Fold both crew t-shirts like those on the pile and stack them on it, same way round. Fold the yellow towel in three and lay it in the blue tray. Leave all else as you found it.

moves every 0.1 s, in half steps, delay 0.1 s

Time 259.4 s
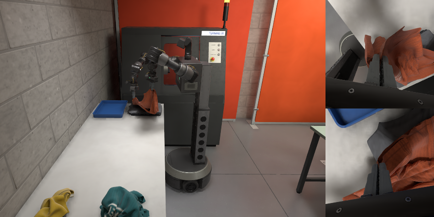C523 R430687763495600500518501598002e455599815 L476654723495600500428496570004e485566665

R518440521498516502500e511442528 L499476496501492504500
R519440523501516504500e515438526 L498476498501492504500
R519442523501516504500e515446526 L498476498500492502500
R519442523499516504500e514454530 L497476496501490504500e518474501
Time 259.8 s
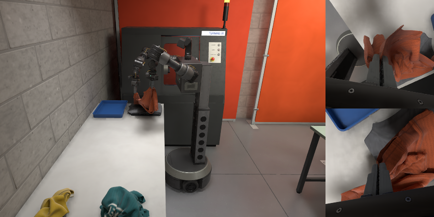C523 R433676767492600500527502596002e457587820 L476650722493600500425494566004e487563663

R519444525498518502500e516450534 L497476496501488504500e524468500
R518446529497520505500e520444533 L497474496501488506500e526466499
R520448531497524505500e522448539 L499474496503486506500e526472495
R519448535495524505500e521458545 L499474492503484506500e525476491
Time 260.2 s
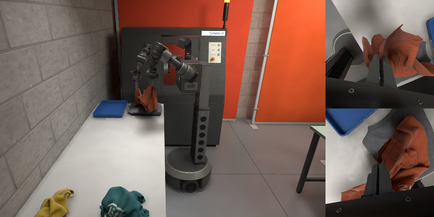C523 R437665772489599500539505592002e460577826 L475645722490599500421492561004e491558663

R519448537495526505500 L496476491503484506500
R518448541495524505500 L496476489503484506500
R516450544497524505500e533450545 L496474489501484506500
R517452548497524505500e537448544 L497474486501484508500
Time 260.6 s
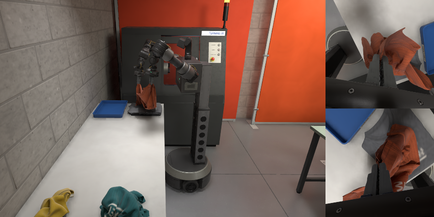C523 R440656779485599498553510584002e464570836 L474641720486599501415488552004e496554661

R519452549497526505500 L497474484501484508500
R519452549495524505500 L497474482503484507500
R518454552495524505500 L495474483503486506500
R518456554497524505500e539468554 L495474483503486506500
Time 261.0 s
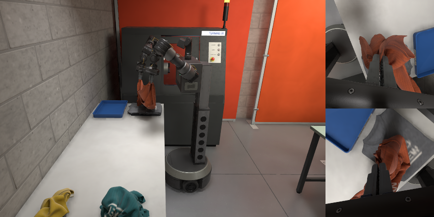C523 R444646788481598498565514574002e471561845 L474636717481598501411483543004e500552658

R519456556497526505500e550456548 L495476483503484506500
R521456555497526505500e551458545 L496474480501484506500
R520456553495524507500e548468550 L498474476501484506500e532480488
R520458553495524507500 L496474476501484506500e541472488
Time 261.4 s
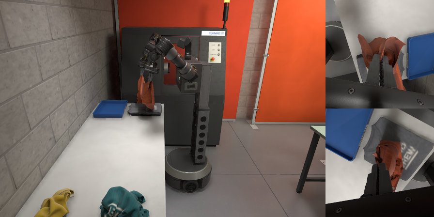C523 R447638798477597499576518562002e480555855 L473631713478598500408479534004e504550655

R518460554495524507500 L494474477503484507500e540478486
R518460554495526505500 L494474477504484509500e533488480
R518460552493528507500e554480551 L493474471504484509500e530496474
R520460551491528508500e562476549 L490476467504486509500e529500470
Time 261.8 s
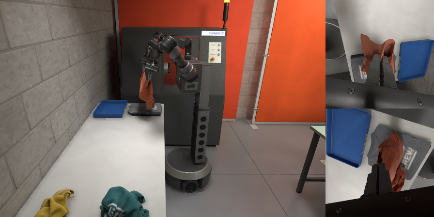C523 R451631809473596499584524548002e488551865 L472626709473596500406474524004e511547652

R520462553490530510500e565482553 L489474461506486509500e531502468
R520462553490528510500 L488474459506486511500
R521464555490528510500 L486474456504484511500
R521466555490528510500 L483476452504484511500
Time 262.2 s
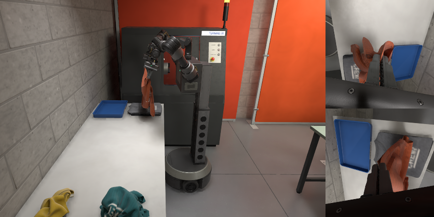C523 R454623819466594499590533530002e499548875 L469621702467594501407467514004e516547646

R519468556489530508500 L483476450504484509500e539502468
R518468554491528508500 L484476448504486509500e545496471
R517470550491524508500 L487476452504488509500e544498475
R516476542493520507500 L488480459503490507500e530504476
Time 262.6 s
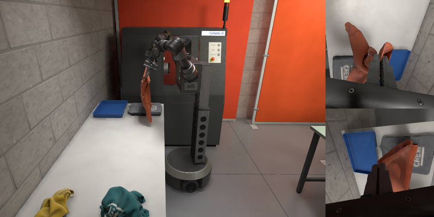C523 R458617829461592499591539511002e509550885 L466617692461592500408461504004e523548640

R512484532495516505500 L492486469501492506500
R506492519498510502500 L493492483501494504500
L497498493
hold
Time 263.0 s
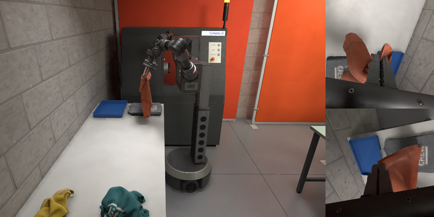C523 R460614834458591500591542501002e515552890 L465614687458591500409458499004e528549636

R500498500
hold
hold
hold
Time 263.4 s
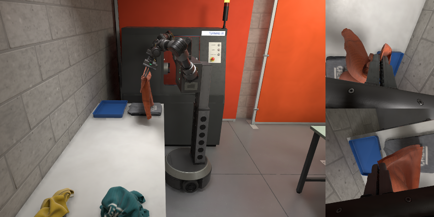C523 R460614834458591500591542501002e515552890 L465615687458591500409458499004e528549636

hold
hold
R500498500 L500498500
R500490500e504490499 L500490500e500492500
